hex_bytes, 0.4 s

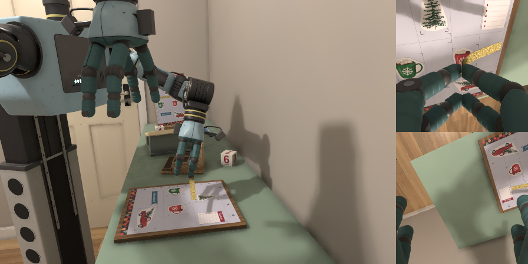R -111 44 372, 0 100 0, 24 0 97, 112, tips 19 -66 131, 19 66 131, -19 66 131, -19 -66 131. L -46 265 597, -22 91 -34, 12 -32 -94, 0, tips 18 5 130, 19 -6 131, -19 -5 130, -19 6 130. Base. Camera 367, -1 26 97, 100 3 0

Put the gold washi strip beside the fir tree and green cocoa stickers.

7FF7FC80280080080000080080080080080080080080080080080080082D62C8B59D981477CFFF800800800800800800800800800800800800800800800
